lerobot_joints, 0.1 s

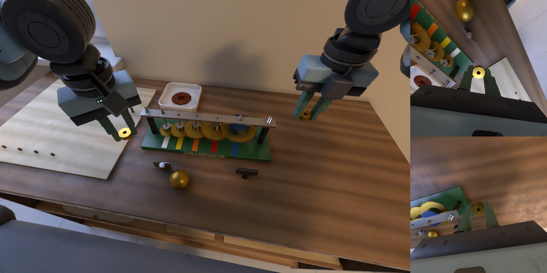R joints 133 37 -86 98 99 -98 -117, 528 -170 925, 0 0 -100, -1 -100 0, 25. L joints 141 54 -94 125 104 -92 111, 419 224 911, 0 0 -100, -65 76 -1, 25. Torso joints 302. Base. Head 9 52. Camera 220 12 1195, 60 10 -79, 16 -99 0
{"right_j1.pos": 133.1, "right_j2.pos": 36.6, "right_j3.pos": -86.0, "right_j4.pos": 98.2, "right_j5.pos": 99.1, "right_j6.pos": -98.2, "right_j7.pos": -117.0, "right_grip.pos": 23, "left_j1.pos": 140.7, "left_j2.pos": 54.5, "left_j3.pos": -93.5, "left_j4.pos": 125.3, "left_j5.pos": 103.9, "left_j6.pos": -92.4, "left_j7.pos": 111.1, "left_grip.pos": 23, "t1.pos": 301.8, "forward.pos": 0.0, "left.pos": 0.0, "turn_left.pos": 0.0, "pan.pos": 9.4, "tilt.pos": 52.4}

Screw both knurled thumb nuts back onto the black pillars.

{"right_j1.pos": 134.1, "right_j2.pos": 32.9, "right_j3.pos": -84.2, "right_j4.pos": 97.1, "right_j5.pos": 100.4, "right_j6.pos": -100.1, "right_j7.pos": -123.9, "right_grip.pos": 12, "left_j1.pos": 142.3, "left_j2.pos": 51.6, "left_j3.pos": -92.8, "left_j4.pos": 119.9, "left_j5.pos": 105.7, "left_j6.pos": -94.2, "left_j7.pos": 117.4, "left_grip.pos": 11, "t1.pos": 301.9, "forward.pos": 0.0, "left.pos": 0.2, "turn_left.pos": 0.0, "pan.pos": 9.2, "tilt.pos": 52.4}
